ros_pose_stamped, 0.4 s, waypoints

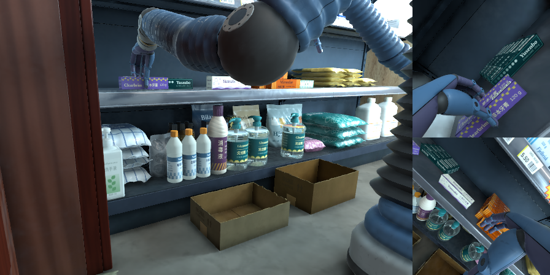R 632 -16 628, -1 0 -100, 100 0 -1, 116, tips 15 -27 139, 23 111 142, 6 111 142, -11 112 137. L 860 543 513, 34 0 -94, -94 2 -34, 40, tips 15 -14 145, 23 -69 142, 6 -70 142, -11 -71 137. Camera -87 844 530, 84 -50 -22, -51 -86 1
right_pose: {position: {x: 0.6316, y: -0.0162, z: 0.6276}, orientation: {x: -0.707, y: -0.707, z: 0.002, w: 0.001}}
right_gripper: {position: 0.1162}
right_thumb: {thumb_x: 0.0150, thumb_y: -0.0270, thumb_z: 0.1387}
right_index: {index_x: 0.0230, index_y: 0.1107, index_z: 0.1422}
right_middle: {middle_x: 0.0060, middle_y: 0.1110, middle_z: 0.1421}
right_ring: {ring_x: -0.0105, ring_y: 0.1115, ring_z: 0.1375}
left_pose: {position: {x: 0.8598, y: 0.5432, z: 0.5128}, orientation: {x: -0.691, y: 0.702, z: -0.122, w: 0.125}}
left_gripper: {position: 0.0402}
left_thumb: {thumb_x: 0.0152, thumb_y: -0.0143, thumb_z: 0.1446}
left_index: {index_x: 0.0229, index_y: -0.0695, index_z: 0.1424}
left_middle: {middle_x: 0.0062, middle_y: -0.0696, middle_z: 0.1424}
left_ring: {ring_x: -0.0108, ring_y: -0.0714, ring_z: 0.1375}

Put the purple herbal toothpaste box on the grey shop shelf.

right_pose: {position: {x: 0.6317, y: -0.0164, z: 0.6277}, orientation: {x: -0.707, y: -0.707, z: 0.002, w: 0.001}}
left_pose: {position: {x: 0.8601, y: 0.5438, z: 0.5090}, orientation: {x: -0.690, y: 0.702, z: -0.122, w: 0.125}}
left_gripper: {position: 0.0414}
left_thumb: {thumb_x: 0.0155, thumb_y: -0.0133, thumb_z: 0.1444}
left_index: {index_x: 0.0230, index_y: -0.0705, index_z: 0.1424}
left_middle: {middle_x: 0.0062, middle_y: -0.0707, middle_z: 0.1424}
left_ring: {ring_x: -0.0108, ring_y: -0.0725, ring_z: 0.1376}
